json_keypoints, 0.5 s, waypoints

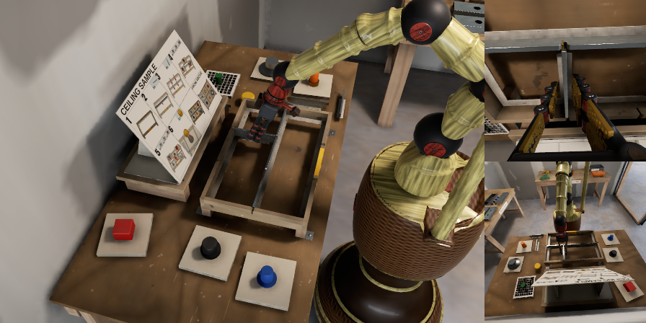R 577 -56 900, 34 1 -94, -3 100 1, 24. Base. Camera 281 985 1978, 21 -63 -75, -96 -29 -2
{"arm": {"points": [537.2, -57.5, 1013.4, 578.0, -77.7, 900.2, 576.9, -33.9, 900.5]}, "base": [0.0, 0.0, 0.000]}

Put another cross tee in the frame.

{"arm": {"points": [535.8, -57.5, 1023.0, 576.8, -77.9, 909.9, 575.7, -33.9, 910.1]}, "base": [-0.1, 0.2, 0.000]}
